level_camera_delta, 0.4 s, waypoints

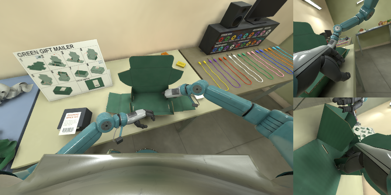R 136 545 361, -8 90 43, -100 -7 -4, 0, tips 13 40 124, 21 52 126, 3 51 123. L 13 515 172, 56 82 -9, -68 40 -61, 39, tips 15 -19 124, 21 -74 125, 4 -74 125. Base. Head 0 57. Camera 565, 0 84 54, 100 0 0

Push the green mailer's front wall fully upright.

R501510501499496500500t506529486i498480490m502493497 L513497514500479500489t501491499i500507499m500505499 B500500500
